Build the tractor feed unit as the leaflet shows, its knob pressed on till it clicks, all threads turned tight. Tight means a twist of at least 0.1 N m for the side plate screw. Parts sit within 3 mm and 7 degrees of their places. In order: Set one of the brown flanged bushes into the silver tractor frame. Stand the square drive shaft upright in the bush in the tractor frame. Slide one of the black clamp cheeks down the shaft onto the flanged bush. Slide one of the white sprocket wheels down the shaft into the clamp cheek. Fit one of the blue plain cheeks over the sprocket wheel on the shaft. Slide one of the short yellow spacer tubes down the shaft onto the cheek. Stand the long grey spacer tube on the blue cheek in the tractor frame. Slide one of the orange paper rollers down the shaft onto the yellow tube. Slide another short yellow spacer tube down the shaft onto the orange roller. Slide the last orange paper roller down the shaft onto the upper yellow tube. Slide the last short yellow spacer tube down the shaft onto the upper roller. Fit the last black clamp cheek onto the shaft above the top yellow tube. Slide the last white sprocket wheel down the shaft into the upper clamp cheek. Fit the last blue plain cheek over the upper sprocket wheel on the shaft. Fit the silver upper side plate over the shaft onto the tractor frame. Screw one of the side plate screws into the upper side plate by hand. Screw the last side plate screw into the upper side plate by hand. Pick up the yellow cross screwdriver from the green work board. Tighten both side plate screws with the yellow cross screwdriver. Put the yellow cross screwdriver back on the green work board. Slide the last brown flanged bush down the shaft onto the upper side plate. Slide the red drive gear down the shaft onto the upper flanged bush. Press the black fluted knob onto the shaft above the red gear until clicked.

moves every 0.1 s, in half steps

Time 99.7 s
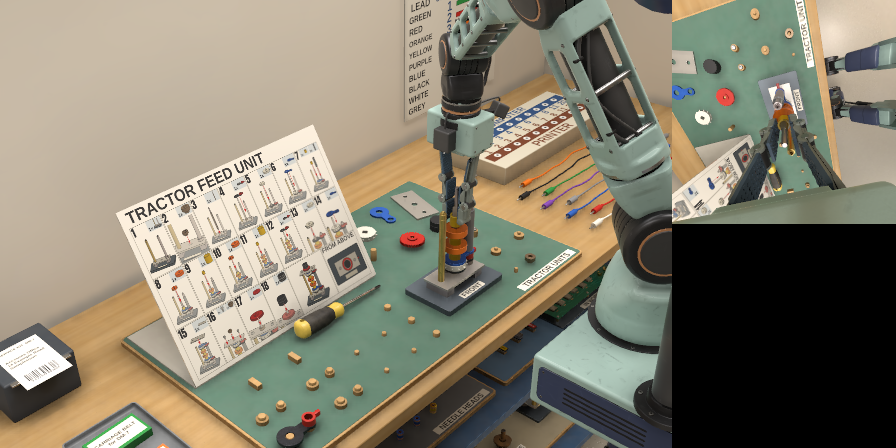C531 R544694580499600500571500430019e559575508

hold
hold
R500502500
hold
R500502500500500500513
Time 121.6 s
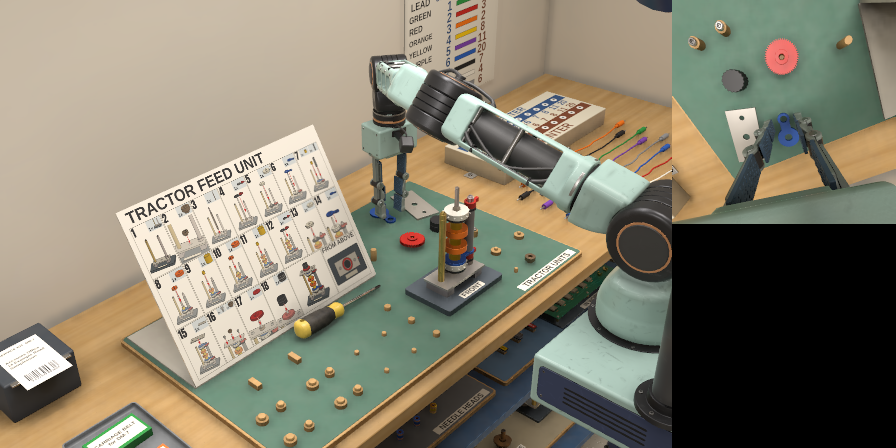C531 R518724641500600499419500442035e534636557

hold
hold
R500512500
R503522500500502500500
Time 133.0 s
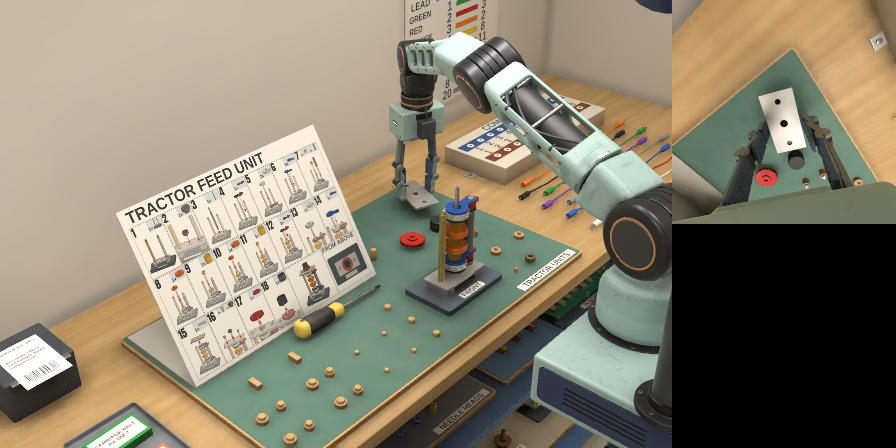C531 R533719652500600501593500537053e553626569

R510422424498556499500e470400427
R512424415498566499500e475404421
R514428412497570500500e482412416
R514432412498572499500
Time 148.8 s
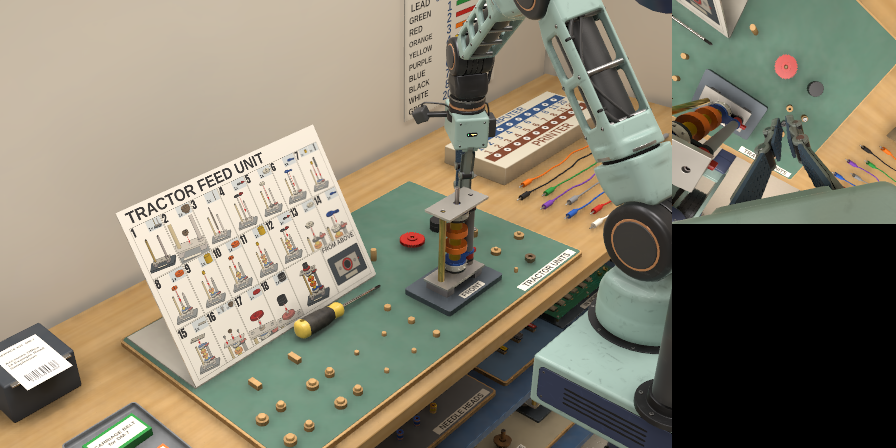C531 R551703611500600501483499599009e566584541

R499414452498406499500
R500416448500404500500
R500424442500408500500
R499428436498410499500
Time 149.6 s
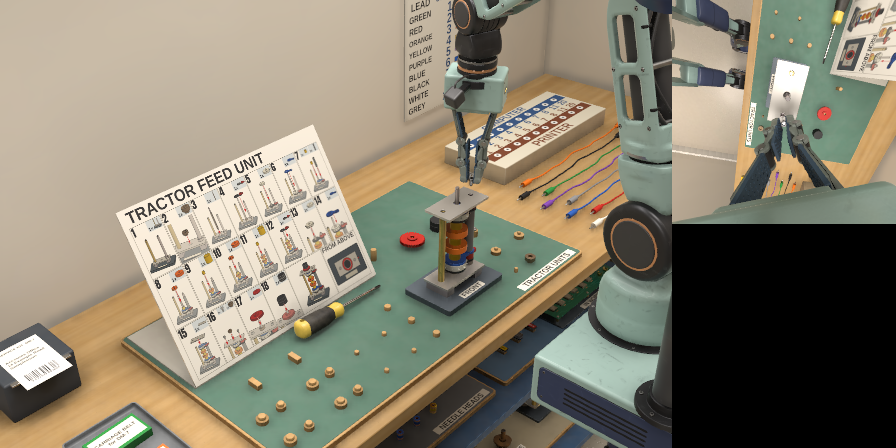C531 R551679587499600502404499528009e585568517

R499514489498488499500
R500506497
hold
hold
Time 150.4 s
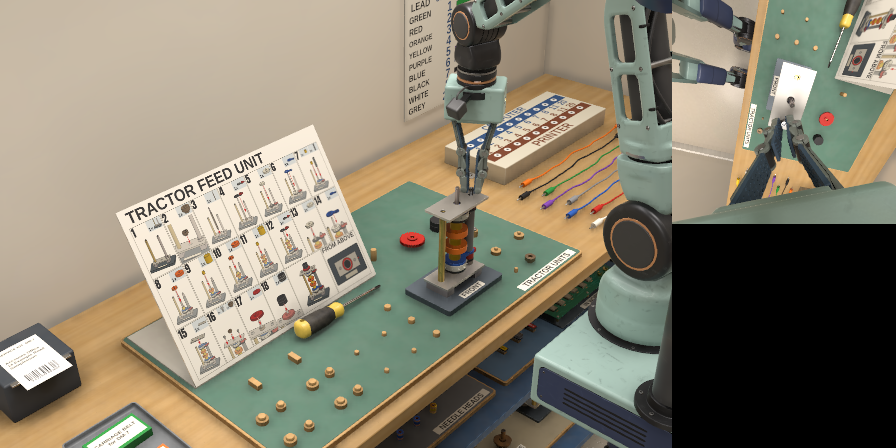C531 R551683586500600501403500526009e584569518

hold
hold
R499506502
R497504503
R496504502
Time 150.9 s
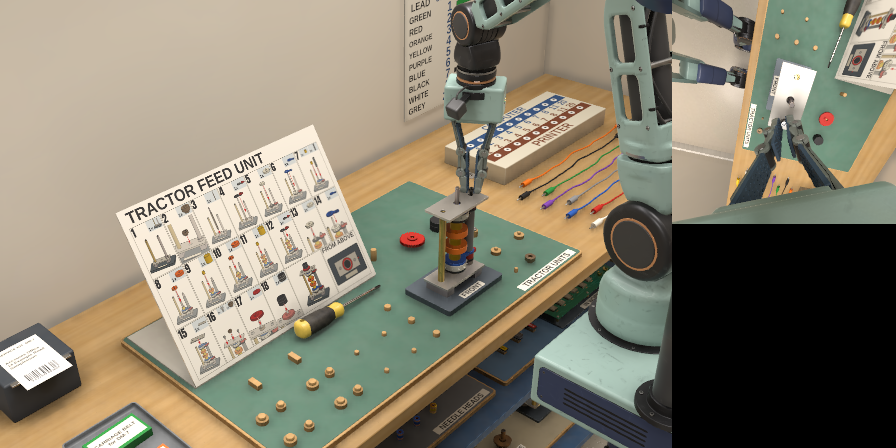C531 R550683587500600501403500526009e584569518

R496504502
hold
R500502500
hold
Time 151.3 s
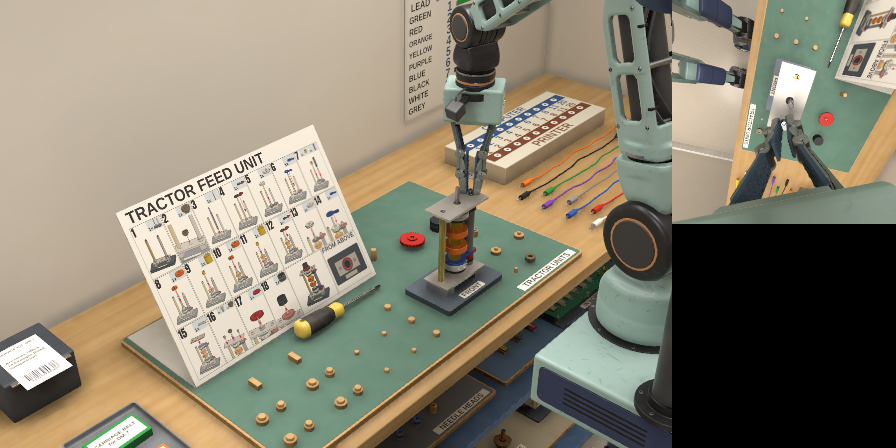C531 R550684587500600501403500526009e584569518

hold
R500500500
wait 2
R500502500
R501504498
R501504498
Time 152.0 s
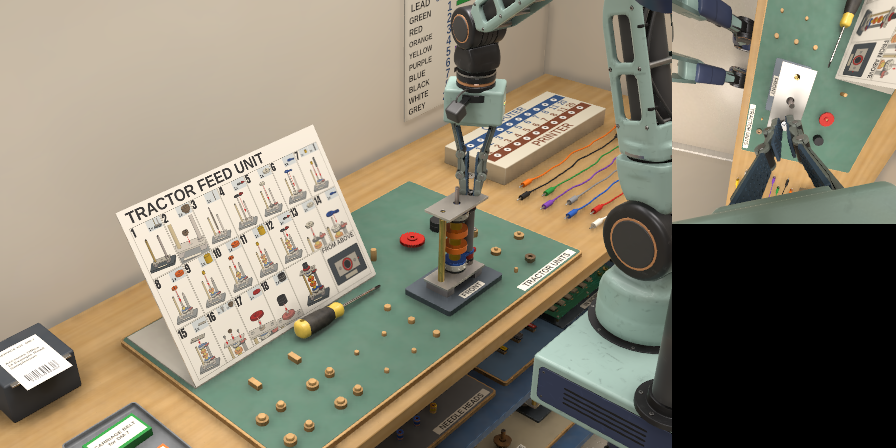C531 R550684587500600501403500526009e584569518

R500502500
hold
hold
R500502500500548500500
R500502500500598500500
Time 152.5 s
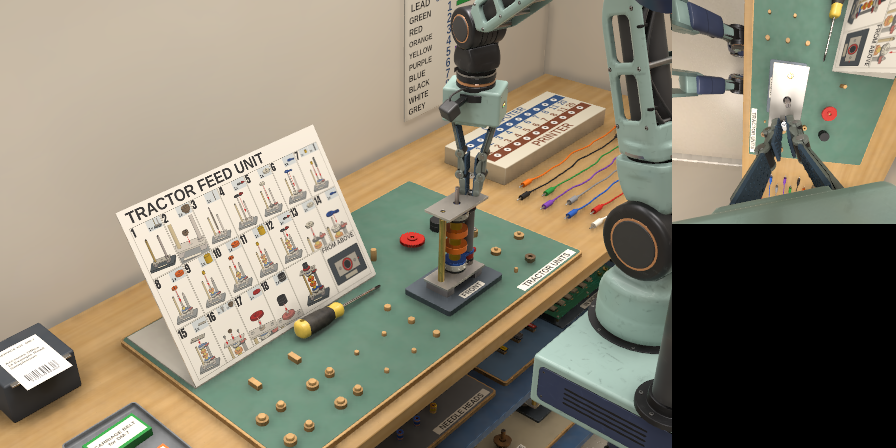C531 R550684587500600501413500549009e584569518

R500502500500616500500
R500502500500616500500
R499502502500616500500
R499502502500614500500
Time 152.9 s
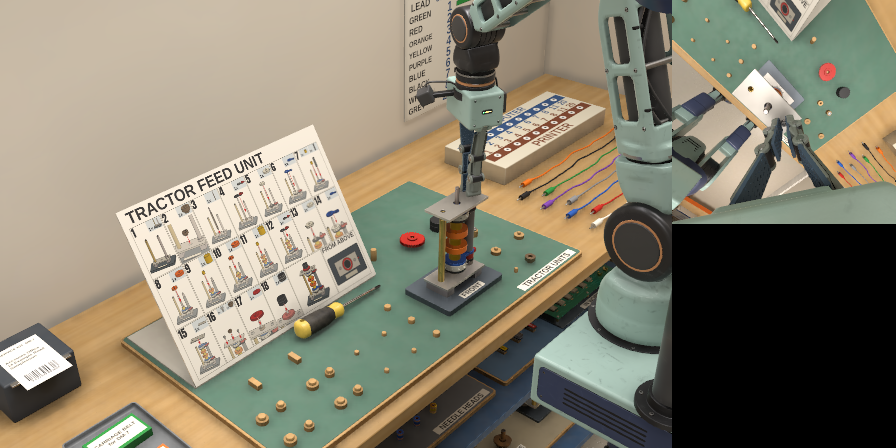C531 R550684587501600501481499598009e582569518

R499502502500616500500
R499502502498618499500
R500502503498616499500e481502497
R500502503501614498500
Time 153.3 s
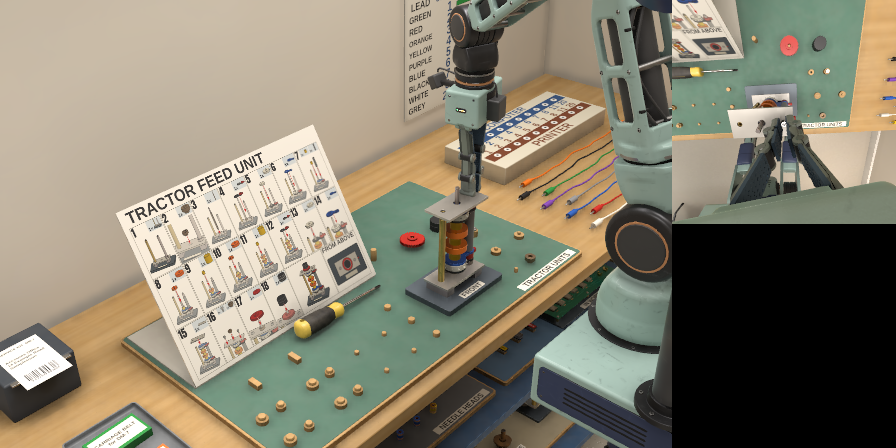C531 R550684587501600499563500578009e579569518

R502502501501616498500
R502502501500616500500
R502502501500616500500
R502502501501616498500
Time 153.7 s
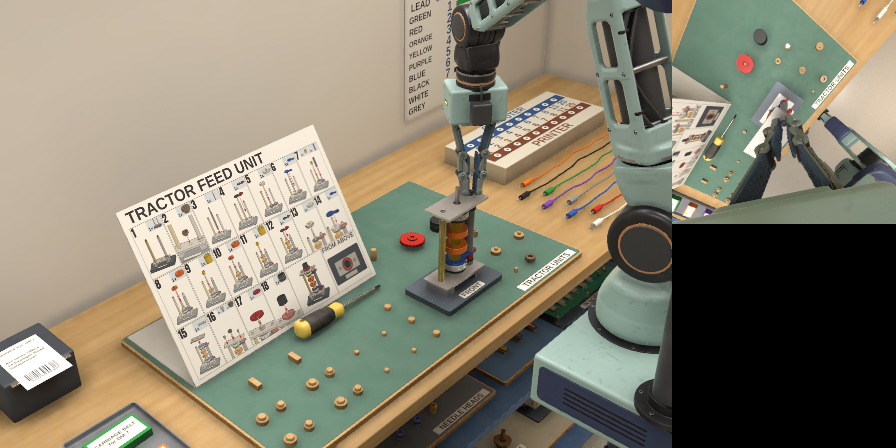C531 R550684587500600499600500501009e577570517

R502502501500614497500
R502502501498616499500
R502502501500616500500
R502502501501618498500
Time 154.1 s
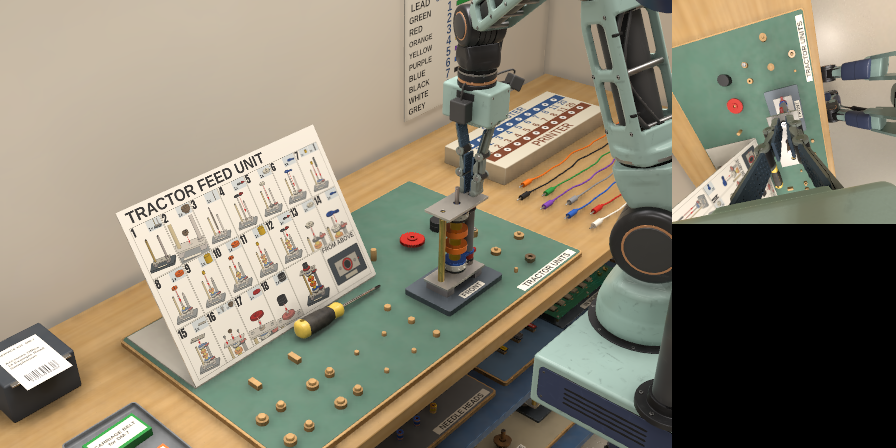C531 R551684587499600499564500423009e575570516

R502502501501614498500e481504489
R500502500500614500500
R500502500498616499500
R500502500500616497500
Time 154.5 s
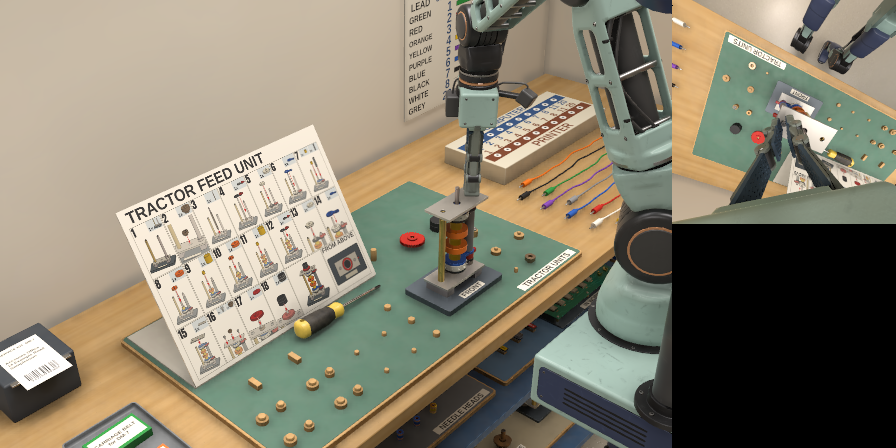C531 R551684587499600499482499402009e571571513

R500502500500614497500
R500502500501616498500
R500502500500616500500
R500502500500610500500e455514482
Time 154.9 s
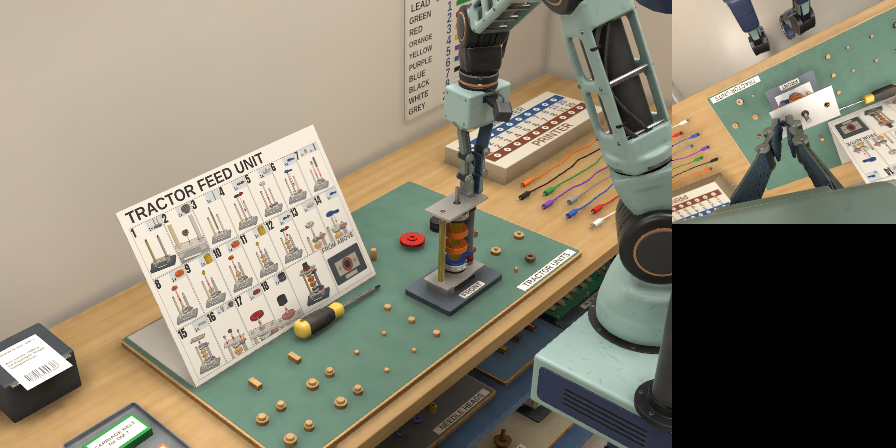C531 R551684587498600501414499450009e567572511

R500502500498590499500e437524478
R500502500500568497500e423534476
R500504500500556497500e397554473
R500504500500552497500e370584470
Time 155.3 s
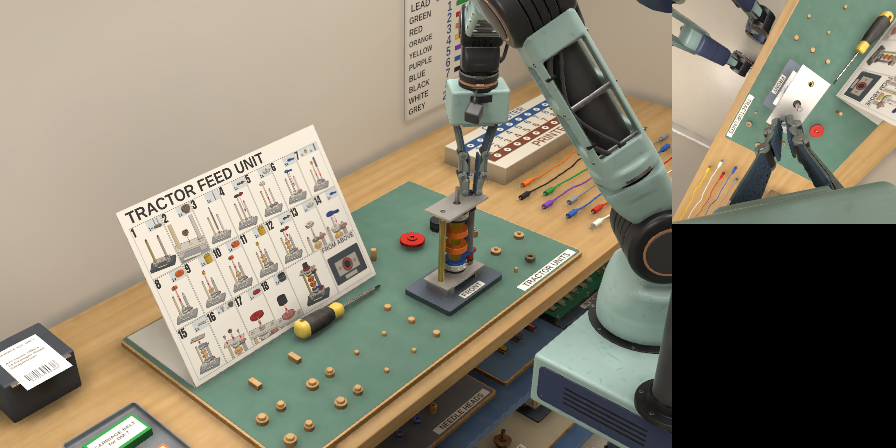C531 R551684586498600501400498500009e550579505

R500502500500536497500e395578478
R499502502501514498500
hold
hold
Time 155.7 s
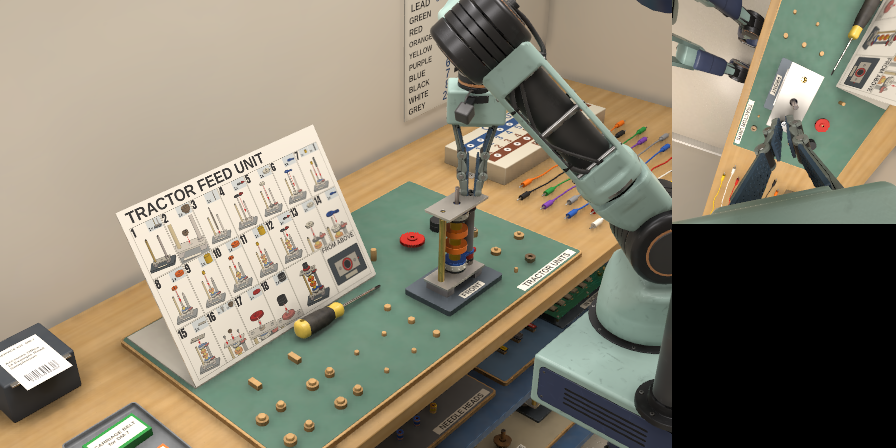C531 R551684586499600501401499511009e537589503

R500502500500500500510
R500502500500500500507
hold
hold
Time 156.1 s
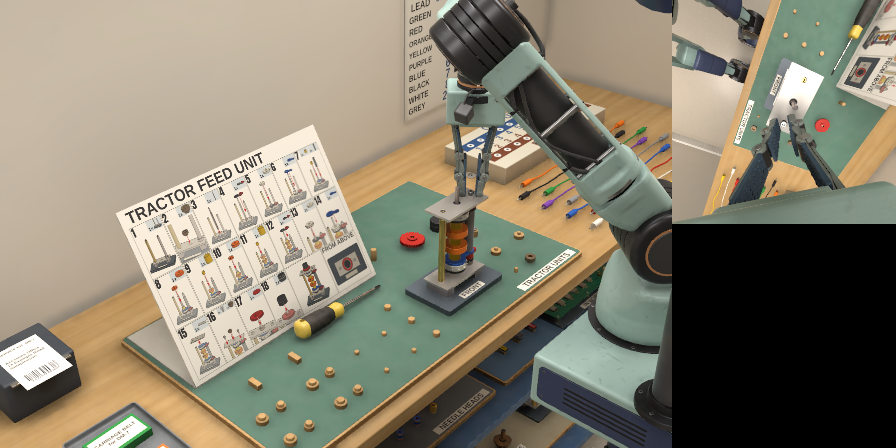C531 R550684586499600501401499511016e537589503

R500500500500486500500e490510499
R502500501500444500500e499502502
R500500503500406500500
R502500501500388500500
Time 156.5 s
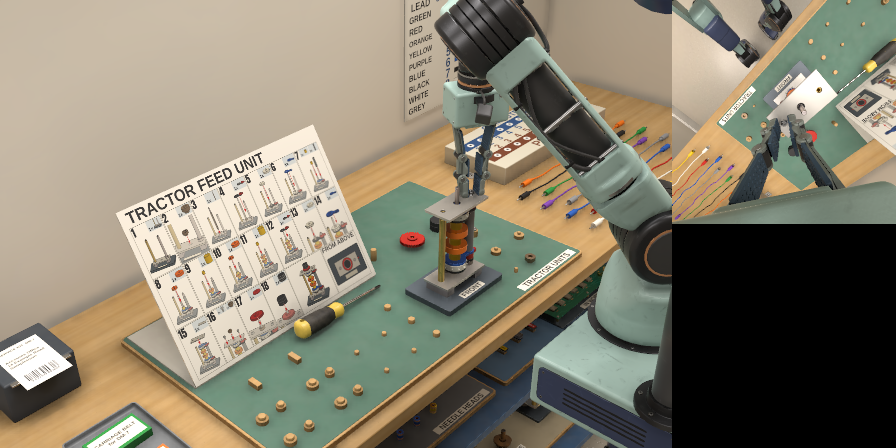C531 R551684587499600501407500463016e539587503

R500500500500386500500e566450515
R498498499500388500500
R500498500500386503500
R500498500500388503500
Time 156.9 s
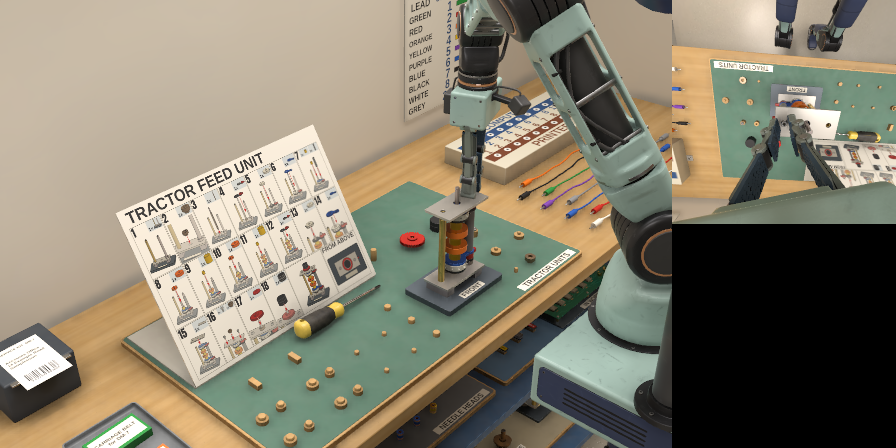C531 R551684587499600500467499405016e553578507

R500498500500388500500
R499500502500388500500
R499500502499388502500
R500498500500388503500
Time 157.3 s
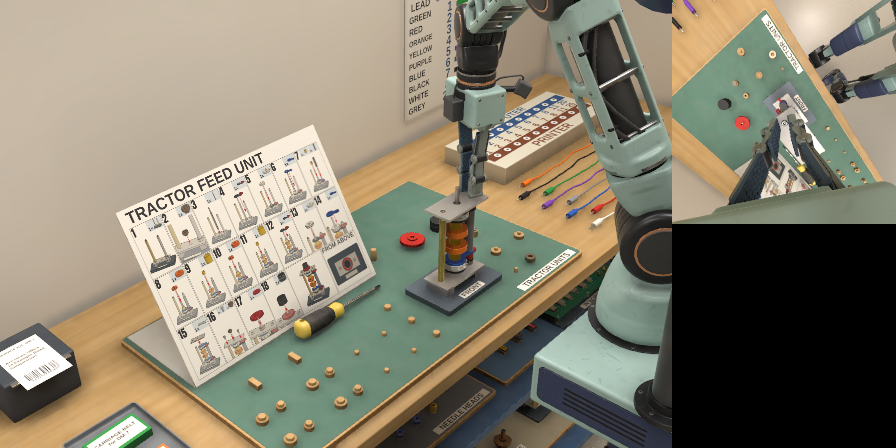C531 R550684587500600499549499413016e563573511

R501498498502388501500
R500500497500388500500
R498500499500388500500
R500500500499388502500e515496507
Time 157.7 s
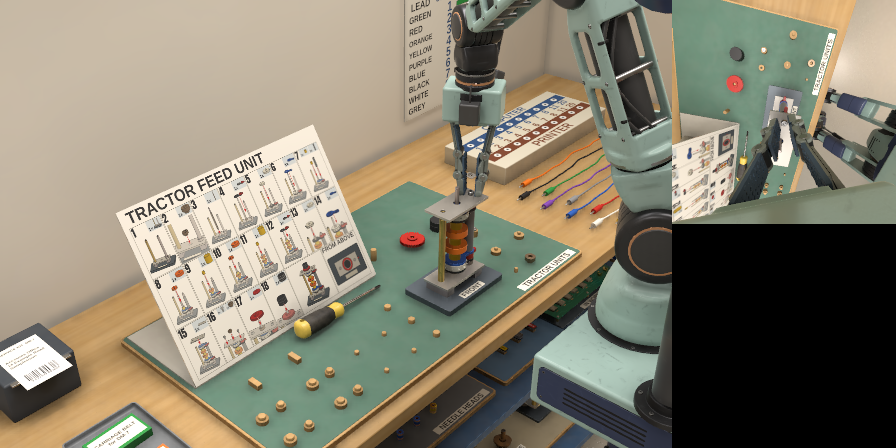C531 R550684587500600499598499479016e570571513

R500500500499388502500
R500500500500386500500
R500500500502388501500
R501500498500386500500
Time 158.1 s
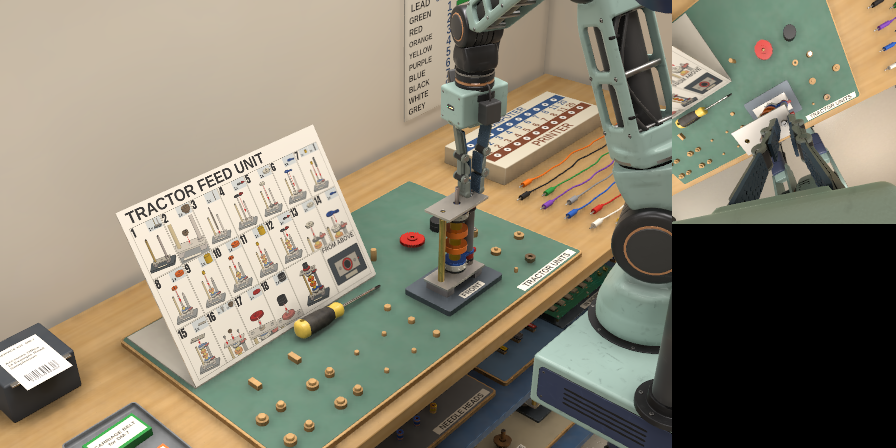C531 R550684587501600500580499561016e573570514

R501500498500388500500
R500500500499390502500
R500500500499388502500
R499500502500386500500
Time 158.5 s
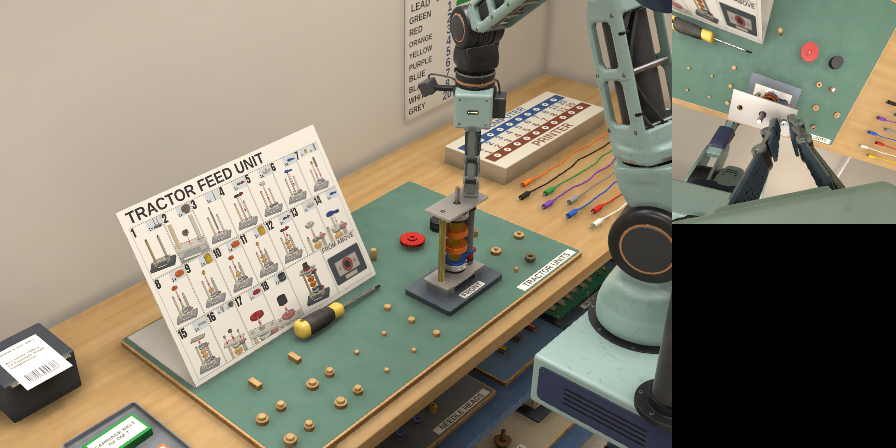C531 R550684587501600500508500600016e577570516

R500500500502400501500
R500500500500444500500
R500498500500482500500
R500500500500498500500
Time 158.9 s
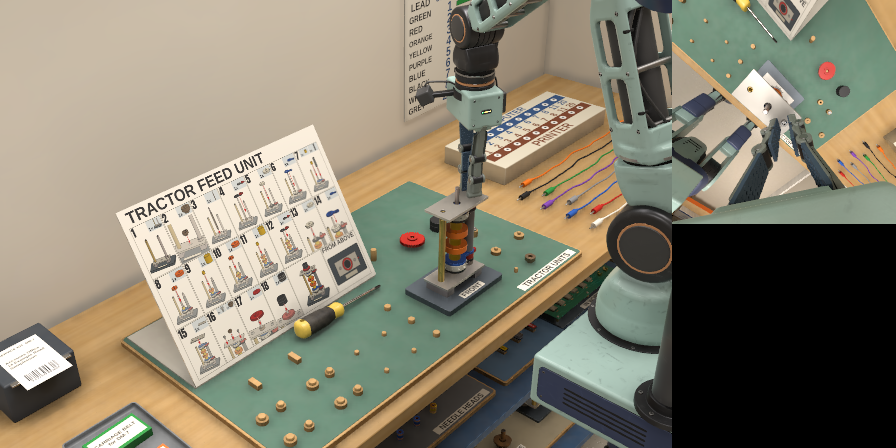C531 R550684587501600501472499596016e579569516

hold
hold
R500500500500500500484
hold
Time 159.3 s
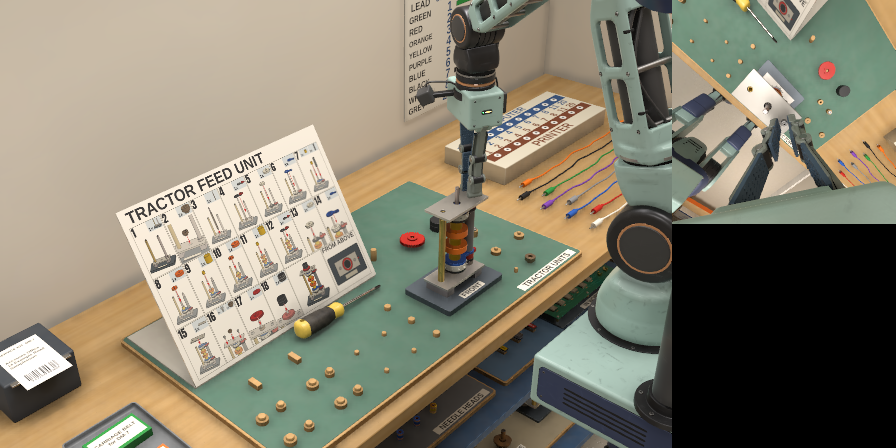C531 R551684587501600501472499596012e579569516

hold
hold
R500500500500502500500
R500500500500536500500
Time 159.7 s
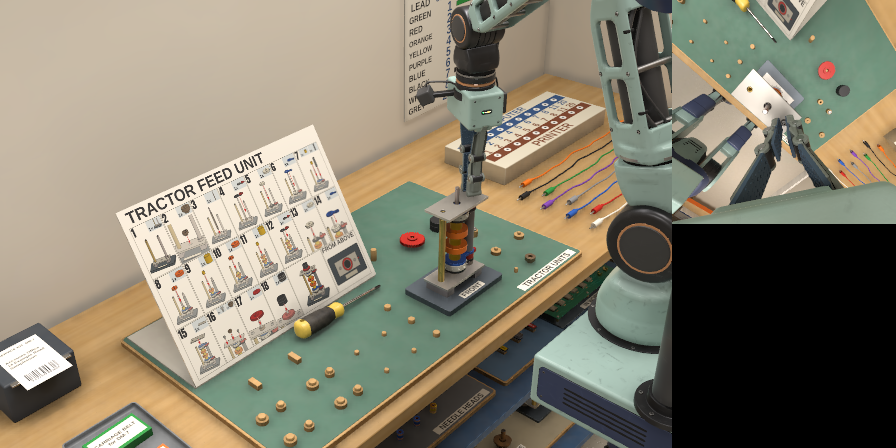C531 R551684587501600501476499597009e579569516

R500500500500582500500e485502495
R500500500500608500500
R500500500498616499500
R500500500498616499500
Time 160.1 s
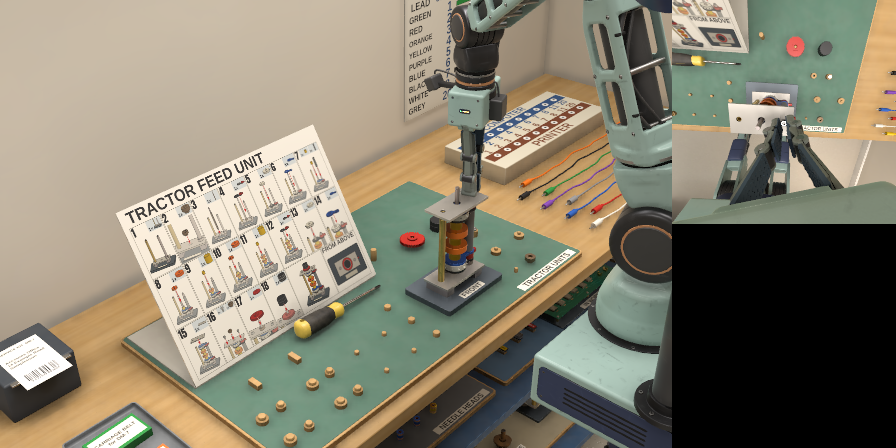C531 R551684587501600500554500584009e576570515

R500500500501614498500
R500500500501614498500
R500500500500616500500e477506493
R500500500498618499500
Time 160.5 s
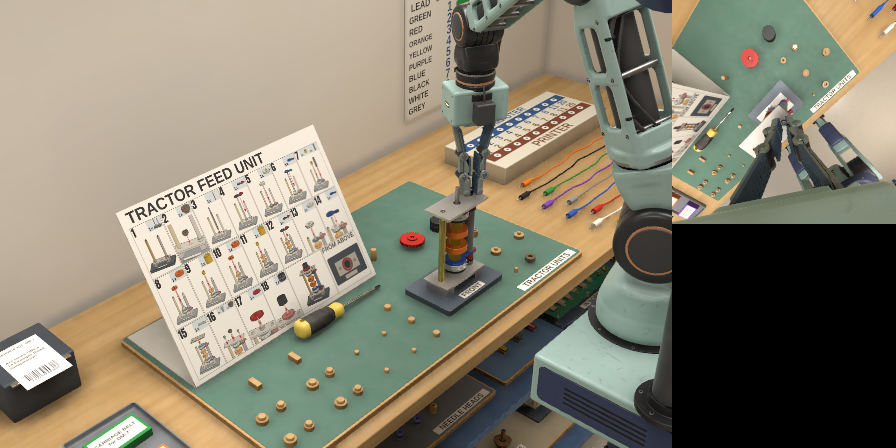C531 R551684587500600499599500513009e572571514

R500500500500616497500
R500500500501616498500
R500500500501618498500
R500500500500614500500e469510490
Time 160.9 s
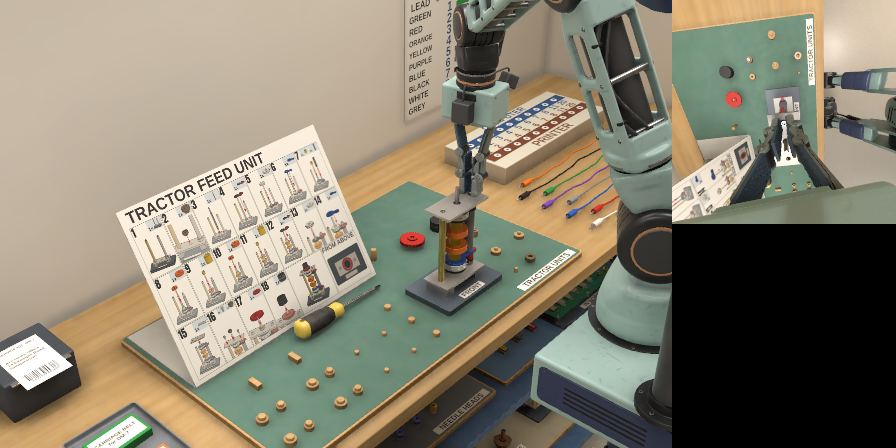C531 R550684587500600499574499432009e567572512

R500500500500616500500
R500502500500616497500
R500502500500614497500
R500502500500616497500
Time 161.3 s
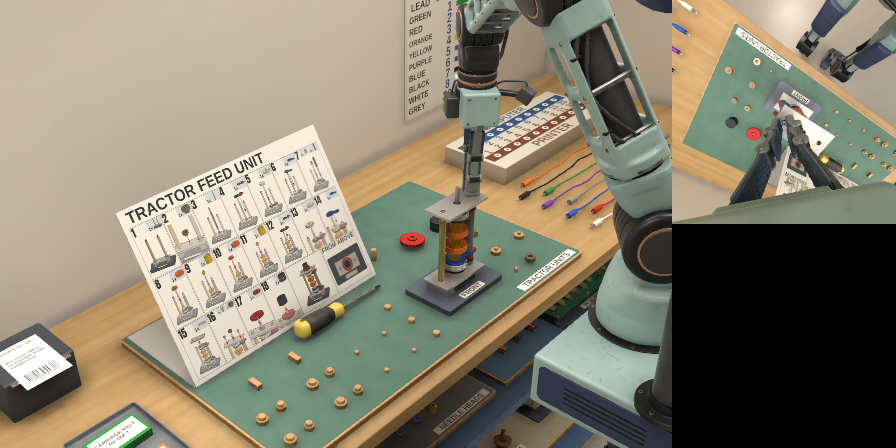C531 R551684587499600499495499400009e560574509

R500502500500616500500e449526483
R500502500500616500500
R500502500500616497500
R500502500500616497500
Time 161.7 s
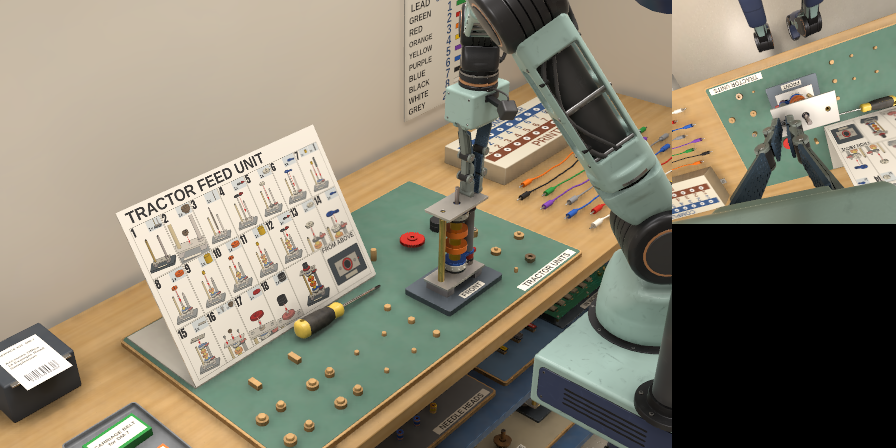C531 R551684587499600500420499441009e548581505

R500502500500612497500
R500502500498580499500
R500502500498536499500
hold
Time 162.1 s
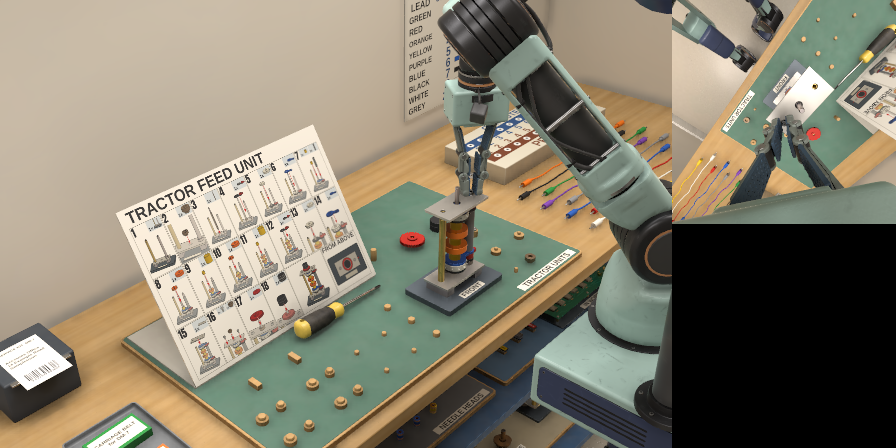C531 R551684587499600501401499484009e540587503

hold
R500502500500500500510
R500502500500500500507
hold
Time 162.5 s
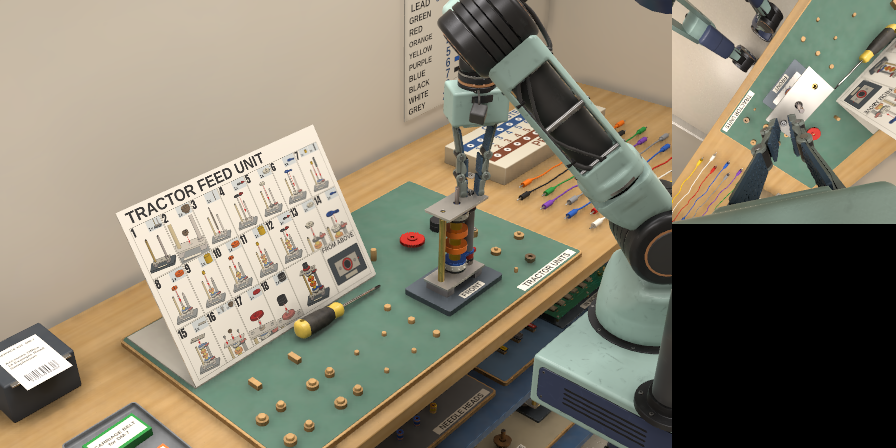C531 R551684587499600501401499484016e540587503

hold
R500500500500484500500
R500500500500442500500
R502500501500404500500
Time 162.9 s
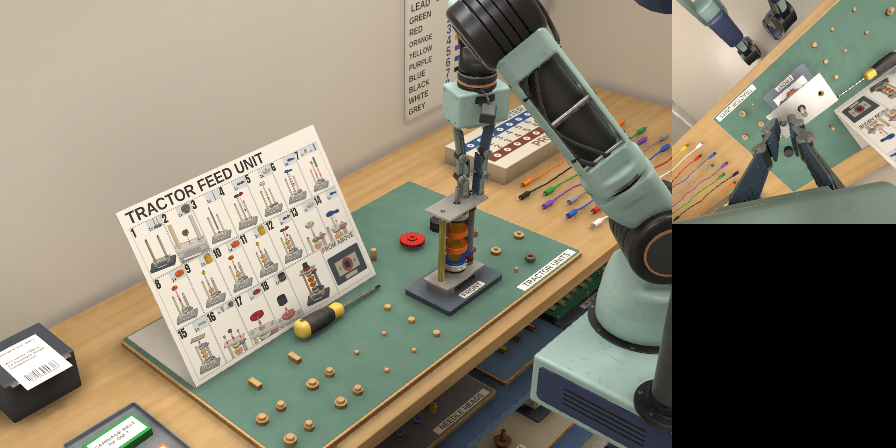C531 R551684587499600500410499456016e542585504

R502498501502388501500
R500498500502388501500
R501500498500386500500
R500500500499388502500
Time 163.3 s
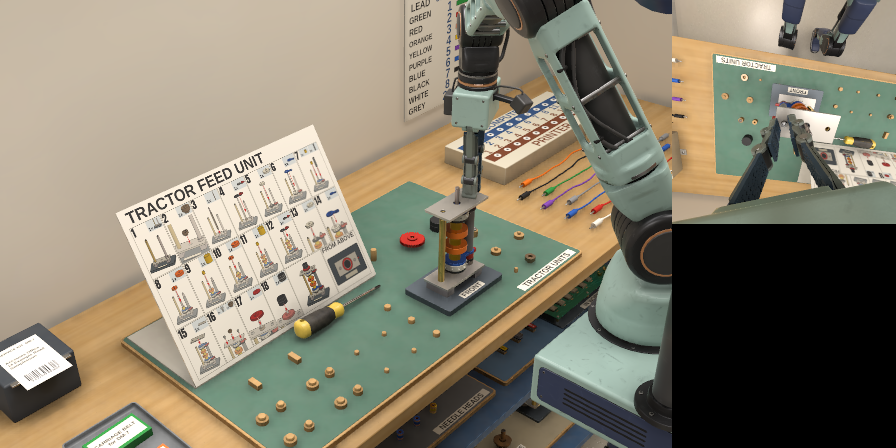C531 R551684587499600499475499403016e555577507

R499498502500386503500
R499498502502386501500
R500500500500384500500
R500500500500388500500e525490511
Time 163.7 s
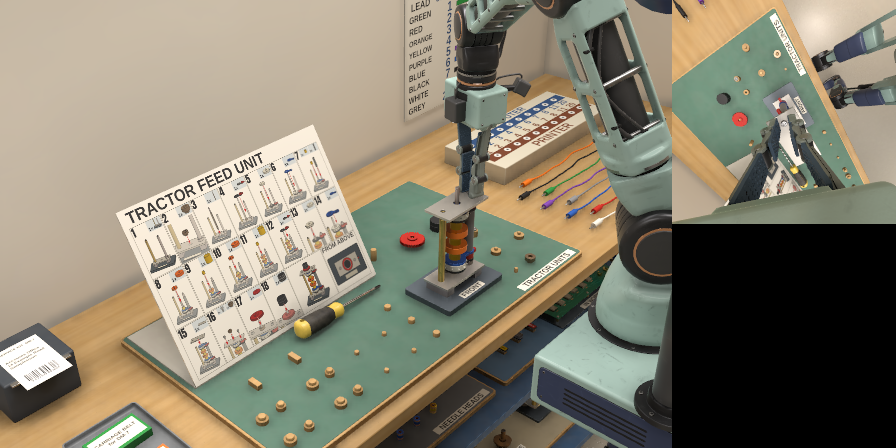C531 R551684587500600499558499418016e564573511

R500500500499388502500
R501500498499386502500
R500500500500388503500
R500500500502386501500
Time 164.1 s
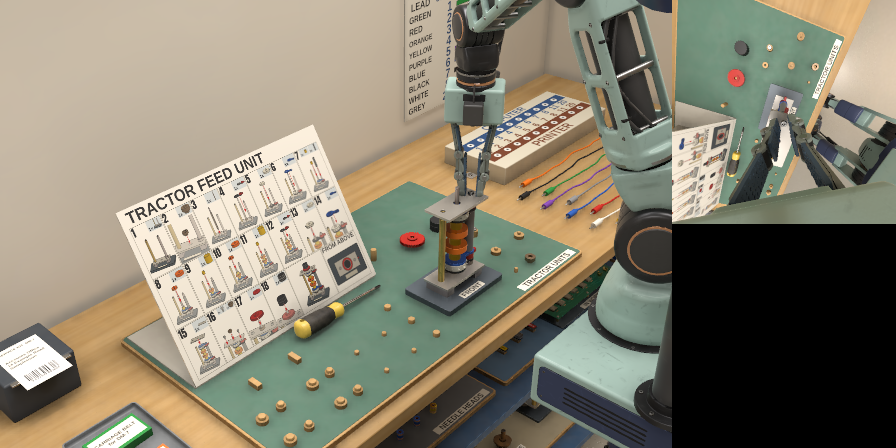C531 R551684587500600499600500490016e570571514

R500500500500386500500
R500500500500384500500
R500500500499384502500
R501500498499388502500
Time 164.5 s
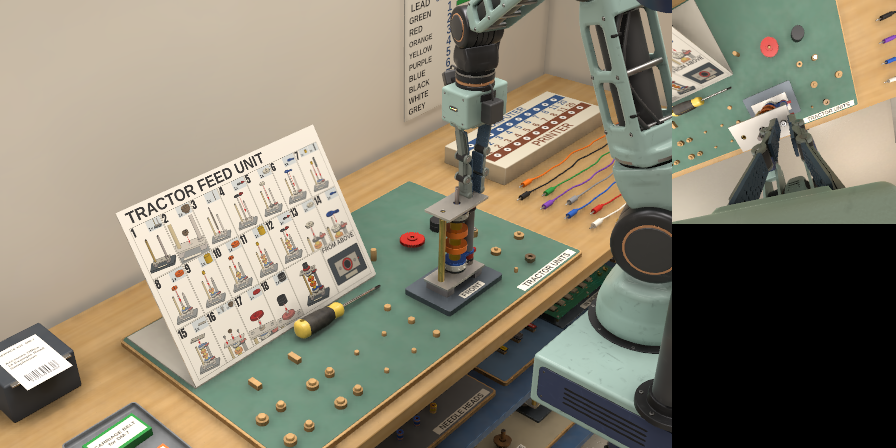C531 R551684587501600499572500569016e574570515

R500500500500386500500
R500500500502386501500e508498499
R498500499500386503500
R498500499500400500500
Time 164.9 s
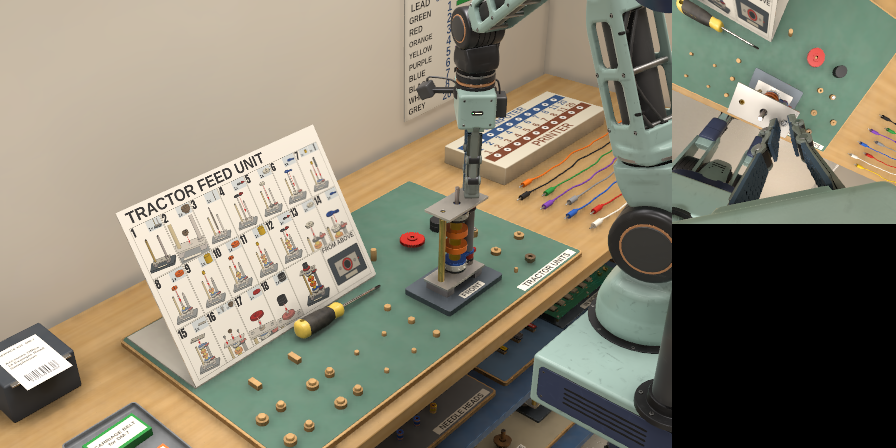C531 R550684587500600501495499600016e577570516

R502500501500444500500
R500500500500480500500
hold
hold
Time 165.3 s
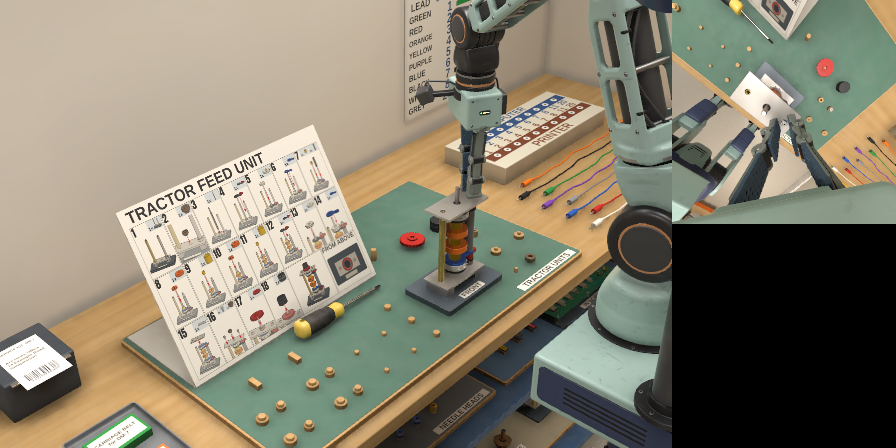C531 R550684587501600501479499598016e578569516

R500500500500502500484
hold
hold
hold
